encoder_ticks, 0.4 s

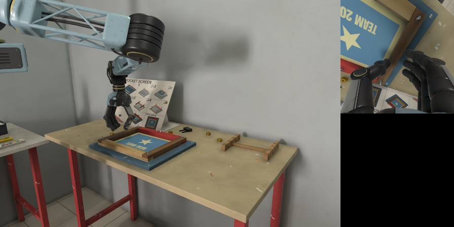R joints 36 100 70 119 73 -76 130, 538 200 78, -2 3 -100, -73 68 4, 31, tips 0 -29 175, 30 26 177, 0 26 178, -30 26 177. Torso joints 789. Camera 168 -948 433, 48 84 -25, 86 -50 -2
2454,3185,2841,3401,2873,1184,3528,31,0,-29,175,30,26,177,0,26,178,-30,26,177,789

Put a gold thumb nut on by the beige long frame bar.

2431,3137,2816,3406,2895,1228,3173,33,0,-29,176,30,27,178,0,27,178,-30,27,178,788
